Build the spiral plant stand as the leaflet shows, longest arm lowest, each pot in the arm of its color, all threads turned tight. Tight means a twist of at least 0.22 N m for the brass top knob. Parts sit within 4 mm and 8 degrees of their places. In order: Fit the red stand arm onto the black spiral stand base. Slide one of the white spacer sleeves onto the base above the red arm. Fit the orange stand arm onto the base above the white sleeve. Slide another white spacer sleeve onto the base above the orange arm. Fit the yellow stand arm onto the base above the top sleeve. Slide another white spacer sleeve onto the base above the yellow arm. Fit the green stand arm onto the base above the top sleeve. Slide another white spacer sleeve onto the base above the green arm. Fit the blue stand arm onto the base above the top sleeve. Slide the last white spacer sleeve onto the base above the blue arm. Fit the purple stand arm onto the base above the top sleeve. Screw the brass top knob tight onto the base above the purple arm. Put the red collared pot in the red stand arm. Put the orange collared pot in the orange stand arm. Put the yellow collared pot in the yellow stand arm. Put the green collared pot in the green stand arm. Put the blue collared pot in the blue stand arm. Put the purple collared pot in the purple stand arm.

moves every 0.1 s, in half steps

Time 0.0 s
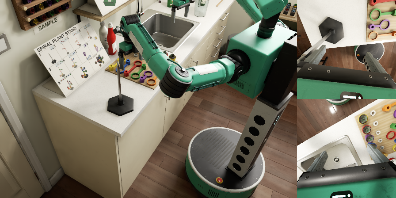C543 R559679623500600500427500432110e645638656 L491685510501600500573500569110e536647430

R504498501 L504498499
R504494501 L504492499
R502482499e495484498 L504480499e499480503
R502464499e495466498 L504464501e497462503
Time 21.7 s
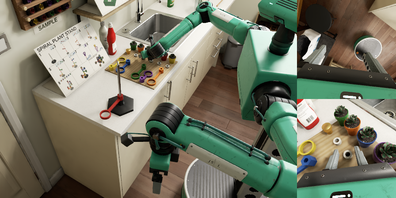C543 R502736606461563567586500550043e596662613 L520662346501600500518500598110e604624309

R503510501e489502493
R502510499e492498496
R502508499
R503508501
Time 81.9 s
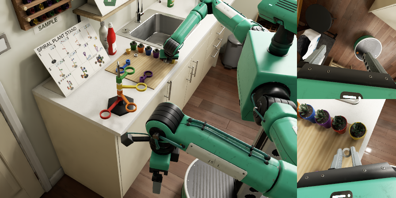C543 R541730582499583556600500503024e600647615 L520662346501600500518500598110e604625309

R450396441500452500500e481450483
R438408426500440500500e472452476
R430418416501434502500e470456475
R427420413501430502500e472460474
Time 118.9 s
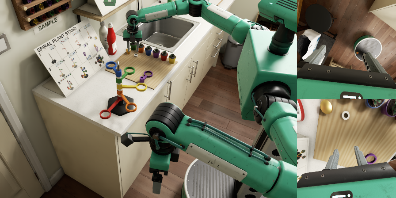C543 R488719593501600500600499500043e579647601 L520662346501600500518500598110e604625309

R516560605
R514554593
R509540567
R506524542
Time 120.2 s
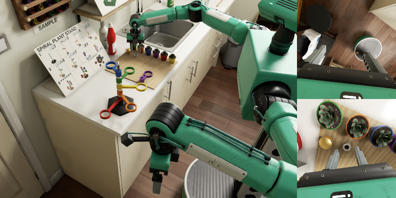C543 R490733611500600500600500500043e580657603 L520662346501600500518500598110e604625309

R504540501
R503526501e490510491
hold
R502500499
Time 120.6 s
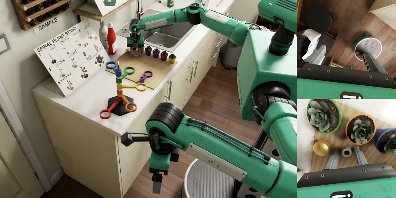C543 R490741612500600500600500500043e579659602 L520662346501600500518500598110e604625309

hold
hold
R503498501500502500460
R503498501500502500460
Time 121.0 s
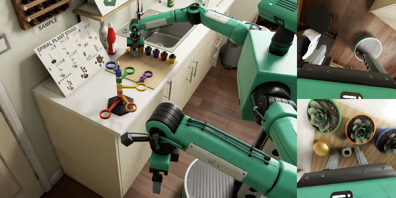C543 R490741612500600500600500499043e579659602 L520662346501600500518500598110e604625309

R502498499500500500460
hold
hold
R504498501501500502470
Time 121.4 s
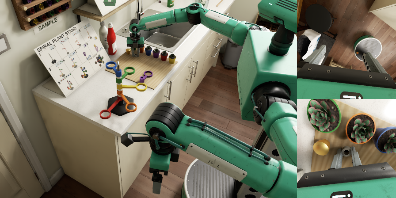C543 R490741611501600500600499500024e579659602 L520662346501600500518500598110e604625309

hold
R503498501500500500500
R502496499
R501484497
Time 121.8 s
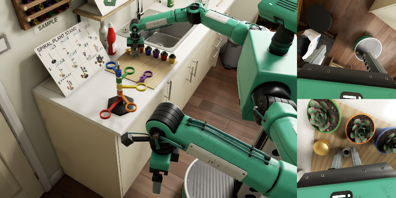C543 R490741611500600500600500500024e579659602 L520662346501600500518500598110e604625309

R502464493
R499440466
R495424438
R491422410
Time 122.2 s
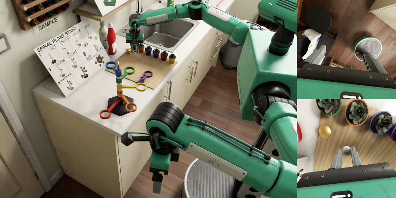C543 R489728603500600500600500500024e581653603 L520662346501600500518500598110e604625309

R490428393
R487434386
R487436384
R489436385e468462463
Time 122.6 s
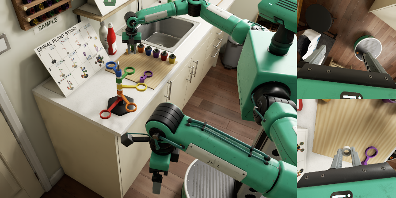C543 R485714578500600500600500500023e577646599 L520662346501600500518500598110e604625309

R489432385
R491430389
R491428389500498500500
R488422394
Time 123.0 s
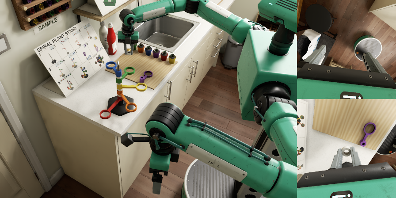C543 R482699554500600501600500500023e570637590 L520662346501600500518500598110e604625309

R489422396
R491418397
R492416399
R491416397
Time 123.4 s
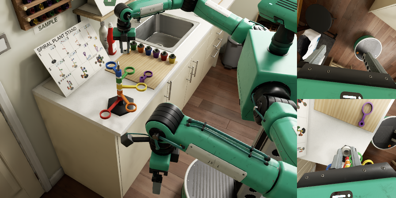C543 R479682532500600501600500500023e563629578 L520662346501600500518500598110e604625309

R489418396
R490426393e470464409
R489432391498498501500e470468402
R489452391
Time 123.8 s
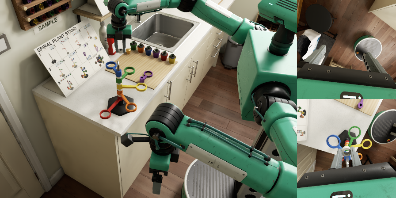C543 R476669512500600500600500501023e557621560 L520662346501600500518500598110e604625309

R491472397
R494496424
R497508455
R500508483
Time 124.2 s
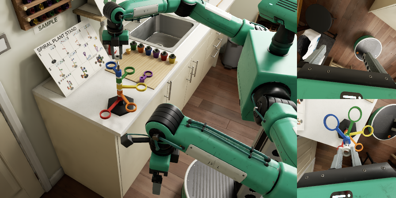C543 R474666494500600500600500501023e552621545 L520663346501600500518500598110e604625309

hold
hold
hold
R503504501
